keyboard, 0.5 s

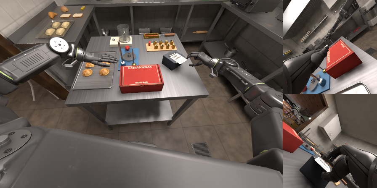R 318 412 516, -56 68 48, -52 -73 44, 39, tips 13 13 104, 20 66 105, 6 65 105, -8 33 56, -18 33 50. L -208 380 404, 29 96 6, -93 29 -22, 26, tips 46 -87 62, 22 -122 80, 3 -129 86, -15 -122 82, -33 -103 71. Base. Head 9 58. Camera 511, 0 85 53, 100 0 0

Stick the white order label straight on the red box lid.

R> a1 f4 w1 L> f5 x1 index 0 2 1
